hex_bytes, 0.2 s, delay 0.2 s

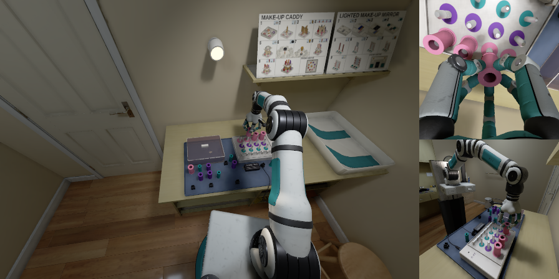R 288 699 698, 0 100 -1, -88 1 48, 31, tips 0 -22 146, 23 -7 146, 14 20 146, -14 19 146, -21 -7 146. Base. Camera 868, 0 76 65, 100 0 0

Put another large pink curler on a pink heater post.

8057FD8EB805806800E5E800800800800800800800800800800800800800800800800800800
